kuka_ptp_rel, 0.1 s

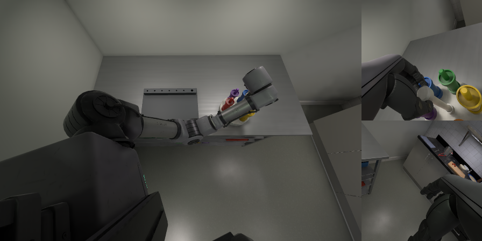R joints -9 120 130 72 -39 61, 486 -386 1225, 0 0 -100, 100 0 0, 96, tips 15 -12 123, 26 105 124, 5 106 125, -16 106 122, -40 102 103. L joints 38 -8 86 -22 -89 20, 639 257 1062, 0 0 -100, -91 -41 0, 25, tips 17 -25 124, 22 -67 125, 5 -65 125, -12 -43 56, -28 -40 51. Torso joints 766. Base. Head 69 69. Camera 180 52 1613, 13 34 -93, 93 -36 0

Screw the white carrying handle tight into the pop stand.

L: GRIP(25.8)
